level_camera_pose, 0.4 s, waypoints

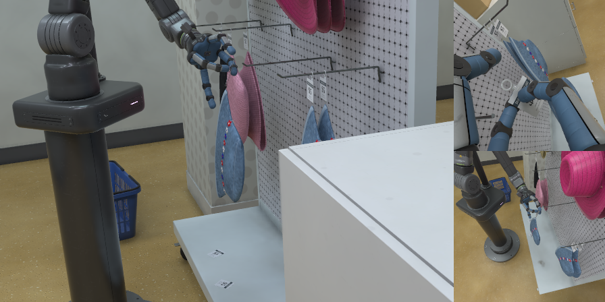R -30 381 1765, 53 38 -76, -30 92 25, 150, tips 0 -57 147, -8 -1 132, 0 113 129, -19 1 151. Camera 1298, -2 32 95, 100 7 0
R493595691553538424470592525150t500500500i500500500m500500500r500500500

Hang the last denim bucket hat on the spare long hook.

R497591667561541432462590521150i499500499m500501499r505499498
